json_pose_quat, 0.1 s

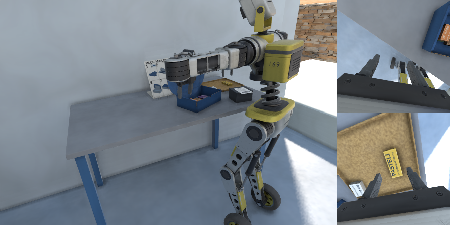R 503 -447 89, 0 0 -100, -44 -90 0, 64. L 303 277 183, 17 0 -99, 0 -100 0, 70. Base. Camera -431 1036 575, 69 -59 -42, -68 -73 -8
{"right": {"position": [0.503, -0.447, 0.089], "rotation": [0.000, -0.974, 0.228, 0.002], "gripper": 0.064}, "left": {"position": [0.303, 0.277, 0.183], "rotation": [0.000, 0.996, 0.002, 0.086], "gripper": 0.070}, "base": [0.000, 0.000, 0.000]}

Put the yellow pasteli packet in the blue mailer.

{"right": {"position": [0.503, -0.447, 0.061], "rotation": [0.000, -0.978, 0.210, 0.002], "gripper": 0.061}}
